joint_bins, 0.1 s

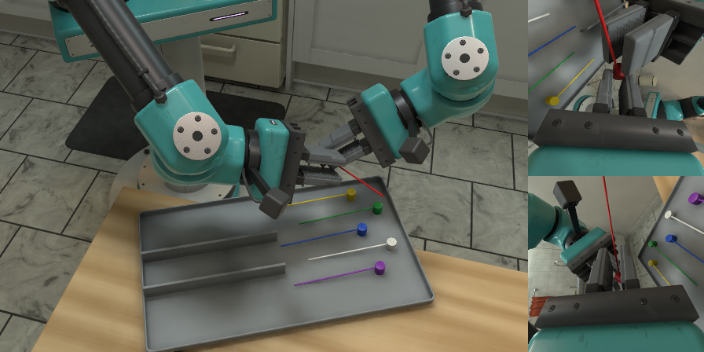R joints -10 60 72 78 49 -64, 744 82 134, 25 94 -24, 41 -33 -85, 14. L joints 1 55 71 46 69 118, 704 104 113, -8 -88 -47, -60 -33 73, 13. Camera 1149 -158 659, -61 22 -76, 34 94 0

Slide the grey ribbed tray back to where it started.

129 126 130 124 129 128 38 128 129 126 126 129 129 0
